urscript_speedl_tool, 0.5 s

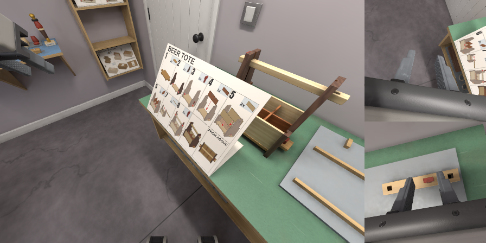R 860 341 -80, 44 82 36, 63 0 -77, 39. L -312 140 272, -11 78 61, 98 0 18, 36. Base. Head 0 49. Camera 456, 0 75 66, 100 0 0

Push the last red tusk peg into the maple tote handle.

speedl(in_tool([-0.038, 0.001, 0.053, 0.00, 0.00, 0.00]), a=5) # right
rq_move(165) # right
speedl(in_tool([0.000, 0.000, 0.000, 0.00, 0.00, 0.00]), a=5) # left
rq_move(172) # left
set_base([0.000, 0.000, 0.000])
set_head([0.00, 0.00])
